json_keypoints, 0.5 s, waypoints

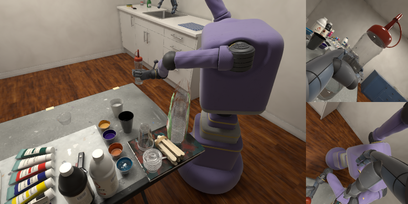R 460 -107 1264, 9 49 -87, -84 -42 -33, 78, tips 16 -7 105, 26 87 106, 7 87 106. L 634 59 914, 99 -12 -1, -12 -98 -13, 0, tips 20 -28 101, 26 -38 101, 7 -39 101. Camera 293 1022 1439, 17 -78 -61, -98 -21 1
{"right": {"points": [448.3, -165.3, 1367.7, 501.1, -85.9, 1279.8, 418.0, -127.5, 1247.4], "thumb": [16.5, -6.7, 105.3], "index": [26.3, 87.3, 106.5], "middle": [7.2, 87.3, 106.5]}, "left": {"points": [514.9, 72.9, 915.5, 632.9, 49.1, 912.4, 635.2, 68.8, 915.1], "thumb": [20.1, -27.7, 100.8], "index": [26.3, -38.5, 101.4], "middle": [7.2, -38.5, 101.4]}}

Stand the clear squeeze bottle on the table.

{"right": {"points": [448.4, -165.3, 1367.6, 501.1, -85.9, 1279.7, 418.1, -127.4, 1247.4], "thumb": [15.6, -6.9, 105.1], "index": [26.3, 87.1, 106.5], "middle": [7.2, 86.7, 106.9]}, "left": {"points": [525.7, 87.3, 832.7, 645.6, 76.1, 831.7, 645.8, 96.1, 832.9], "thumb": [23.1, -65.7, 78.8], "index": [26.3, -15.8, 83.8], "middle": [7.2, -27.9, 95.9]}}
